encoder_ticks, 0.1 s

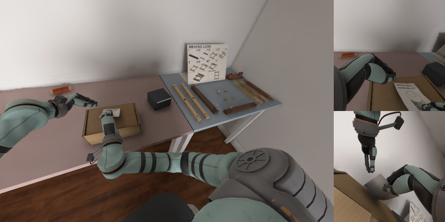R joints 35 10 -49 109 -39 -96 98, 543 -44 136, 84 -21 -50, 48 -15 87, 0, tips 13 35 104, 18 46 105, 4 44 106. L joints 67 40 -47 89 73 -45 81, 632 -8 152, -5 -79 -61, -100 7 0, 0, tips 12 -34 105, 18 -41 105, 3 -41 105. Torso joints 193. Base. Camera 177 -48 531, 52 -44 -73, -54 -83 11
2449,2165,1487,3283,1610,959,3166,0,13,35,104,18,46,105,4,44,106,2807,2498,1510,3057,2881,1531,2974,0,12,-34,105,18,-41,105,3,-41,105,193,0,0,2048

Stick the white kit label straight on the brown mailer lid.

2439,2170,1483,3252,1592,977,3196,0,13,38,103,18,45,105,4,43,105,2807,2498,1510,3057,2881,1531,2975,0,13,-38,104,18,-40,104,3,-40,105,193,0,0,2048
